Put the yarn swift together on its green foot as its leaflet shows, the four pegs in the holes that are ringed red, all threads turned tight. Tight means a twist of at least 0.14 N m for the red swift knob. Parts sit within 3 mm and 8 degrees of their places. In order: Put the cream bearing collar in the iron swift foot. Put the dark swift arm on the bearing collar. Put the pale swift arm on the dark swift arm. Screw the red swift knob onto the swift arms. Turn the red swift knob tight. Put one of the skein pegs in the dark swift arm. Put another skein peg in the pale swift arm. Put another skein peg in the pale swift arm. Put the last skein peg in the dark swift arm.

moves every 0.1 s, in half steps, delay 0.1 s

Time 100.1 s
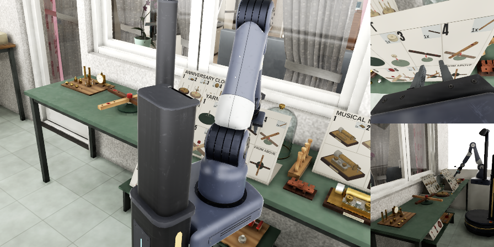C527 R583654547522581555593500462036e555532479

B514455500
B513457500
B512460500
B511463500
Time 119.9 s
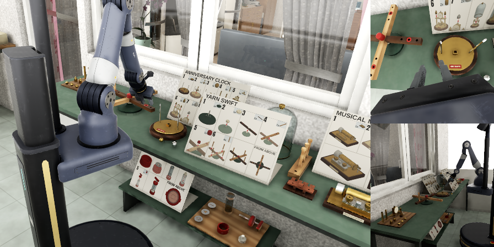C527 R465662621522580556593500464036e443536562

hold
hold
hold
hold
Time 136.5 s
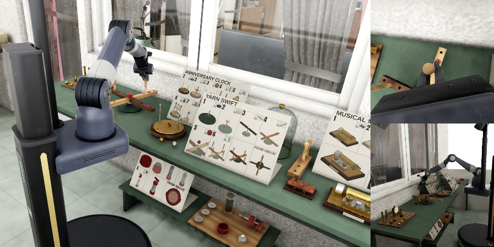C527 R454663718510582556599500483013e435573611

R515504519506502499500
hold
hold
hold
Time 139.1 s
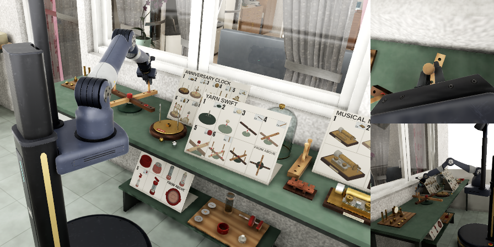C527 R457670723511581558598500482013e438584616

R500508497
R500516497
R500516497
R500510497500500500523
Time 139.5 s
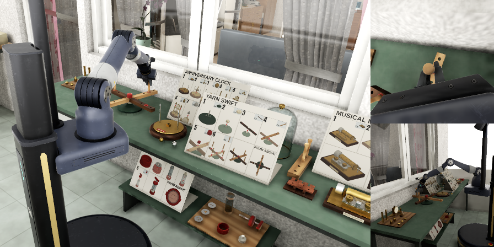C527 R457672723511581558598500482013e438585616

R500506497
hold
hold
hold
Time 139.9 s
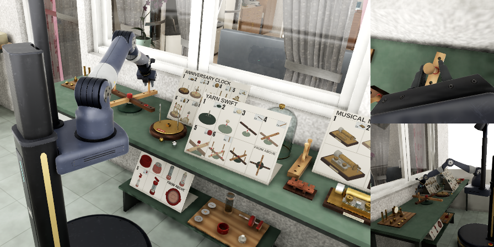C527 R457674723511581558598500482036e438586617

hold
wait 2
R498484486
R495466471
R493444451
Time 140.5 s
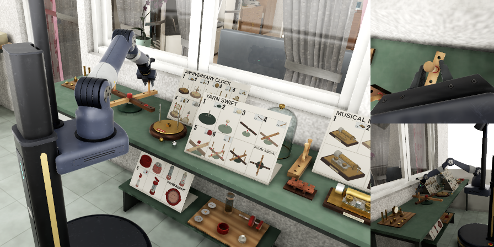C527 R457671721511581558598500482036e438584616

R494436429500502500500
R500448406497504500500
R506470385494504501500
R511484379494506501500
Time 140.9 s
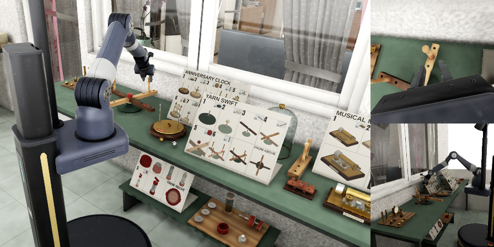C527 R456660705512582557598500480036e436565606

R512486377497506500500
R510486376499506502500
R512486377500508500500
R513488379501508498500
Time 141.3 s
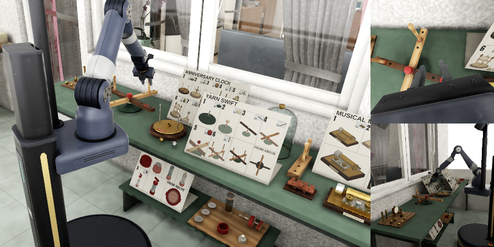C527 R458656679514582555597500476036e437549592

R512488377501508498500
R513486376503510500500
R513486379503512500500
R513488386503512500500
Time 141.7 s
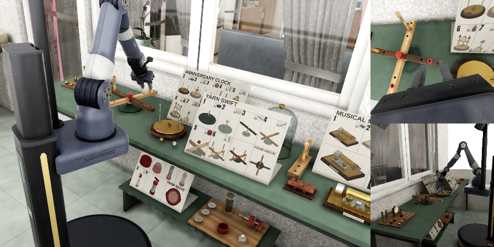C527 R461653653518581556595500469036e436538577

R513490396500510500500
R512492420500508500500
R508496448500508500500
R505500474
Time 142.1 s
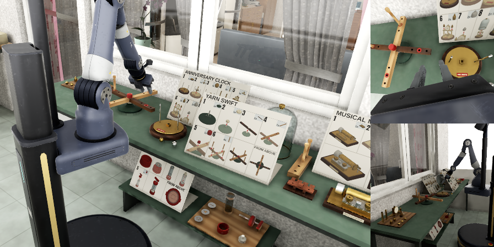C527 R463651633522580556593500463036e434532563

hold
hold
hold
hold
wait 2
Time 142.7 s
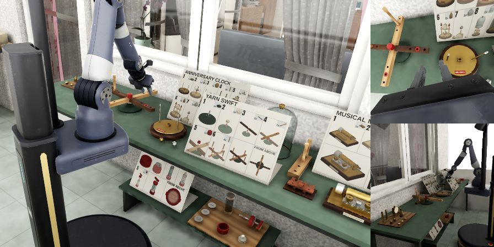C527 R463651631523580555592500461036e434531561

R500502500
hold
R501502498
R501502498
hold
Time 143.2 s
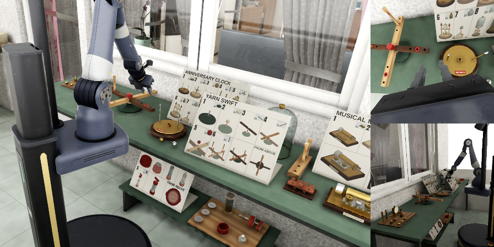C527 R463651632523580555592500461036e434531561

B501497500
B502492500
B504486500
B506480500
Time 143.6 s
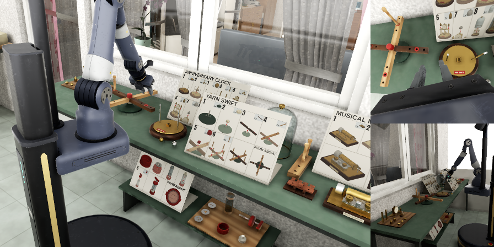C527 R464651631523580555592500461036e436531561

B508475500
B509469500
B511464500
B512459500
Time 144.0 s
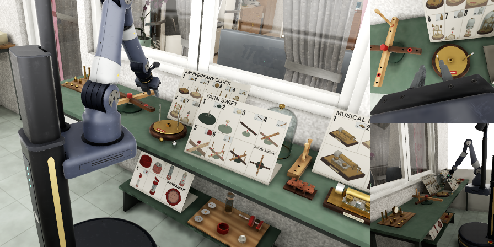C527 R473651625523580555592500461036e444531554

B514455500
B515450500
B516446500
B517442500
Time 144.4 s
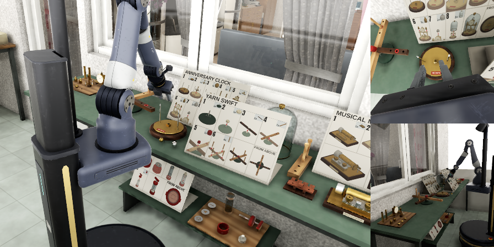C527 R490651613523580555592500461036e461531543

B518440500
B519437500
B520434500
B521431500
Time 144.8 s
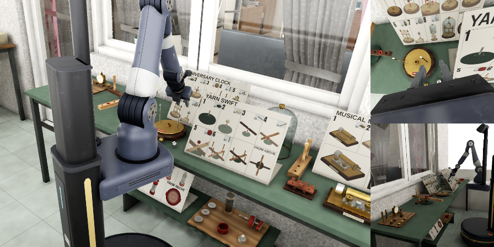C527 R512651597523580555592500461036e483531527

B521430500
B521430500
B521428500
B521429500
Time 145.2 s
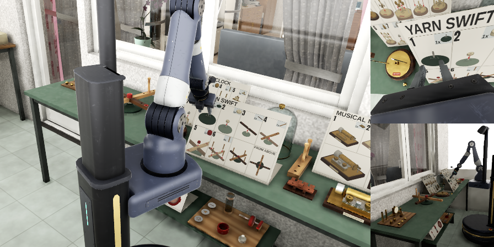C527 R538651580523580555592500461036e509531509

B521429500
B521430500
B521431500
B520434500
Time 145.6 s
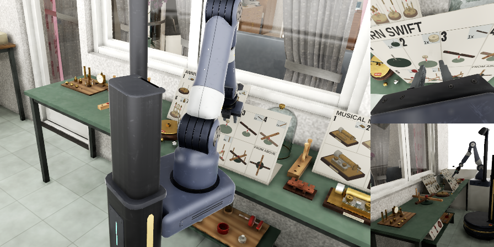C527 R564651561523580555592500461036e535531491

B519436500
B518439500
B517442500
B516446499
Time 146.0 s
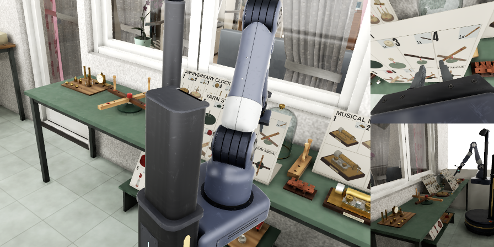C527 R588651544523580555592500461036e559531474

B515449500
B514453500
B513457500
B511462500
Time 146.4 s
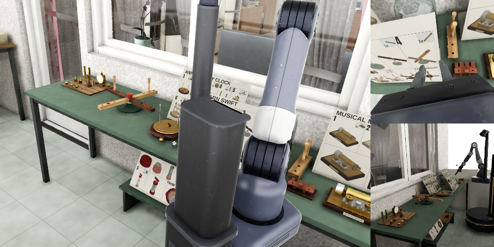C527 R607651531523580555592500461036e578531461

B510468500
B508474500
B506479500
B504484500
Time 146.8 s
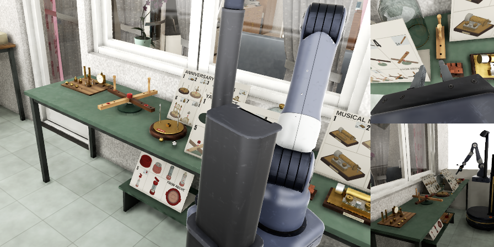C527 R619651522523580555592500461036e590531452

B503491500
B502496500
hold
hold
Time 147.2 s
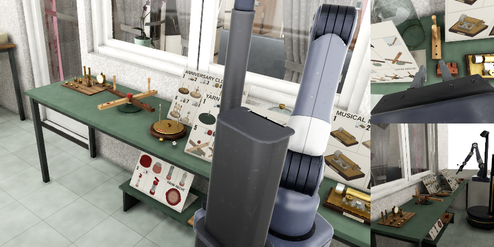C527 R623651520523580555592500461036e594531450

hold
R509510512
R520520526499502502500
R536534548499504502500
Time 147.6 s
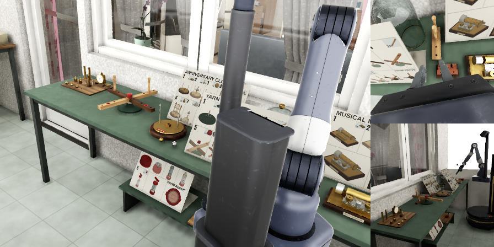C527 R625652521523580555592500461036e595532451

R546544564499504502500
R555552573499504502500
R560554579500504500500
R560554579501504498500
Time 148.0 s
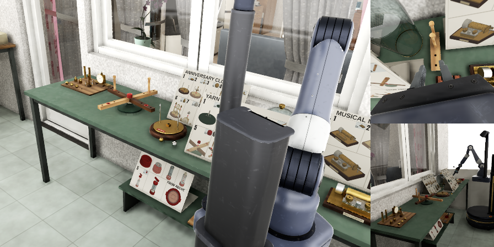C527 R635662536524582553591500458036e602540465

R557558580504504498500
R549564571
R540570562
R529564548
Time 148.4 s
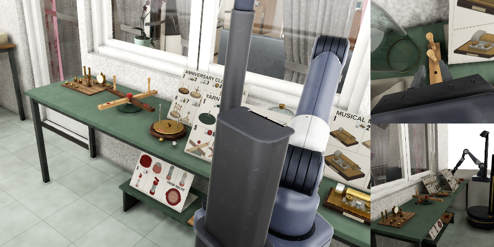C527 R646675553526581553590500456036e611554480

R519550535
R513536523
R509526515
R504514505
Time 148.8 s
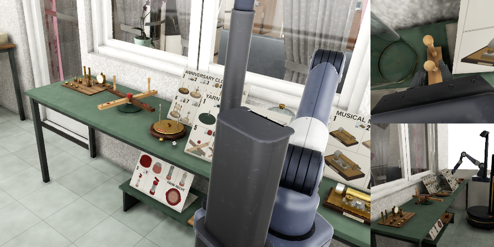C527 R650685560526581553590500456036e615566489

hold
R500500497
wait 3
R500498497
hold
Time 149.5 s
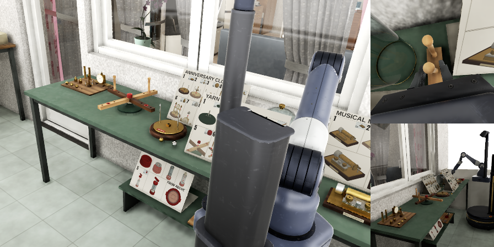C527 R650686561526580553590500456036e616568490

hold
hold
R500500497500500500464
hold
hold
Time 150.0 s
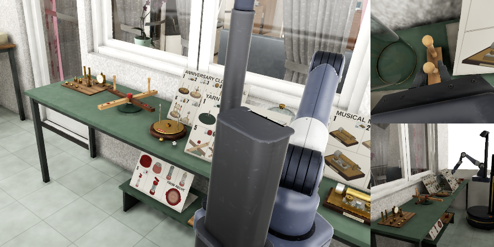C527 R650686561526580553590500456026e616568489

hold
hold
hold
R500488497
R501466498
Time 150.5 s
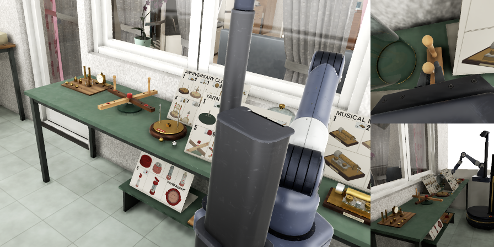C527 R650686561526580553590500456013e616568489

R500434497501500498500
R498402493504500498500
R486394476504500498500
R466410446501502498500
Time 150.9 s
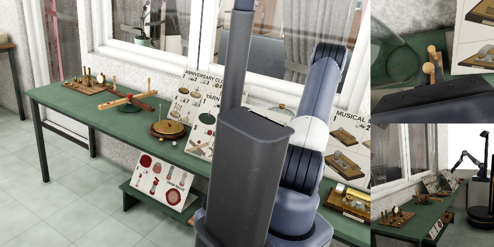C527 R650672560527579555590500456013e613558483

R452434425
R445456414498500499500
R438470414497498500500
R425472414496496502500
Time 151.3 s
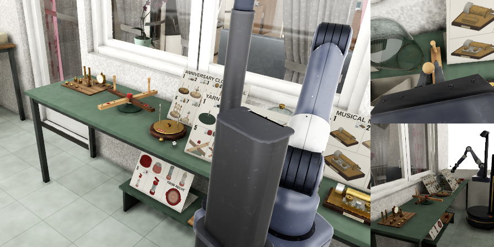C527 R641657546527579555590499456013e605543469

R409472422496492502500
R394474435497484500500
R378478461498476499500
R370484500500470497500
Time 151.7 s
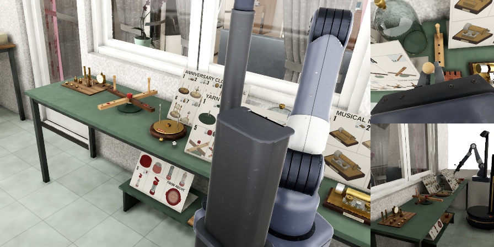C527 R623649530523581555593499462013e594533454

R369494538498468496500
R375500563498468496500
R381504575498470499500
R383502579499472502500
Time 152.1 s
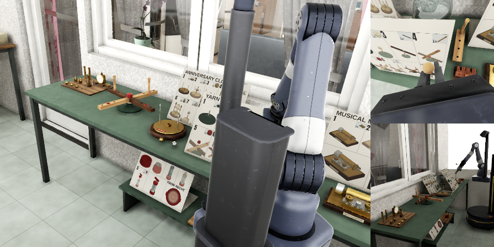C527 R597646536513581557599496484013e585531452

R381502577500472503500
R381502577501472506500
R384502577501474506500
R383500579502476507500
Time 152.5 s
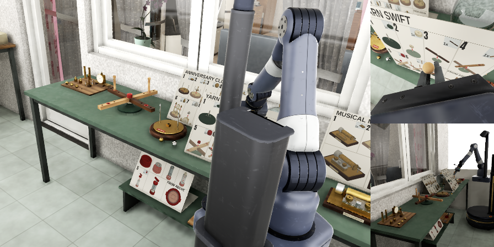C527 R573646552500581558600497503013e578536462

R381500577504478505500
R385502576502480501500
R385502576498480499500
R387502574496482499500
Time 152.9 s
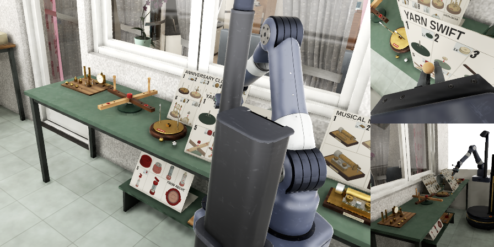C527 R548645569489581558598499519013e569543473

R387502574497482500500
R387502574499482502500
R391500572500484503500
R395500570503486502500
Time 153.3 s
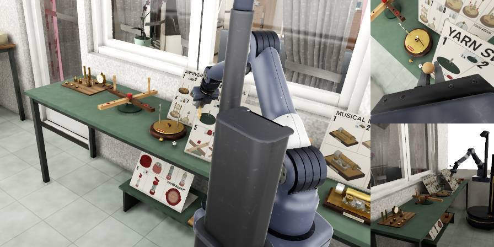C527 R524645585483583554595499532013e559556485

R411502560505488504500
R437502542506492502500
R463500525506496502500
R485500509503498502500
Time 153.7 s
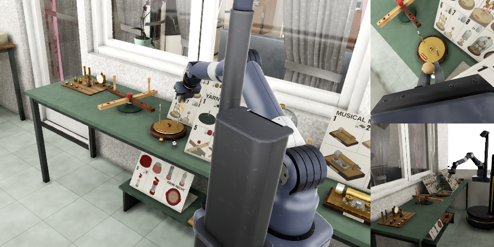C527 R505645598477581553592500540013e551571493

hold
hold
hold
B500502500
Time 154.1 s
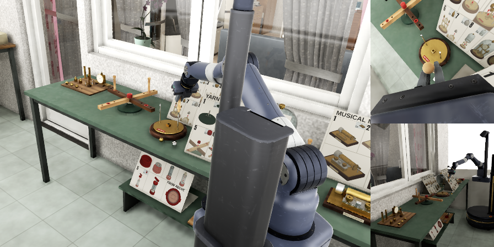C527 R503645599476580554591500541013e550573494

B498507500
B495515500
B492524500
B490532500
